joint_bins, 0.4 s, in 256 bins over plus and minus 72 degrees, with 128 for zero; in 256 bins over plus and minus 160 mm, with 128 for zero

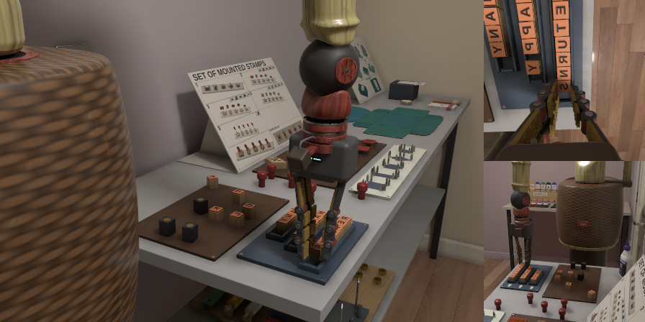R joints 30 42 33 100 3 6 -35, 434 -226 36, 0 1 -100, 4 -100 -1, 19. Torso joints 422. Camera -181 -488 395, 79 52 -32, 55 -84 1

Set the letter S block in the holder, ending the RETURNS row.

128 128 128 128 128 128 128 66 128
